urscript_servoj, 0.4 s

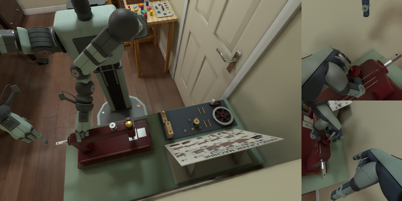R joints 146 63 48 117 50 -18 -72, 464 -242 311, -1 1 -100, 75 66 0, 61, tips 13 -10 103, 13 90 104, 5 37 62, -8 34 55. L joints 128 -9 59 110 48 25 34, 463 -120 229, 12 -35 -93, -99 1 -13, 24, tips 13 -14 91, 13 -65 91, 5 -37 62, -8 -34 55. Torso joints 781. Base. Camera 750 114 849, -52 12 -85, 24 97 0
servoj([2.5527, 1.0978, 0.8360, 2.0335, 0.8778, -0.3098, -1.2495]) # right
rq_move(63) # right
set_thumb([0.013, -0.010, 0.103]) # right
set_index([0.013, 0.090, 0.104]) # right
set_middle([0.005, 0.037, 0.062]) # right
set_ring([-0.008, 0.034, 0.055]) # right
servoj([2.2342, -0.1599, 1.0294, 1.9184, 0.8429, 0.4312, 0.5889]) # left
rq_move(178) # left
set_thumb([0.013, -0.014, 0.091]) # left
set_index([0.013, -0.065, 0.091]) # left
set_middle([0.005, -0.037, 0.062]) # left
set_ring([-0.008, -0.034, 0.055]) # left
set_torso([0.781])
set_base([0.000, 0.000, 0.0000])

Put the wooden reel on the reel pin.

set_index([0.013, 0.089, 0.104]) # right
set_middle([0.005, 0.037, 0.063]) # right
set_ring([-0.009, 0.034, 0.055]) # right
servoj([2.2902, -0.1137, 1.0591, 1.9598, 0.8549, 0.3902, 0.5896]) # left
set_thumb([0.013, -0.014, 0.090]) # left
set_base([0.000, 0.000, -0.0002])
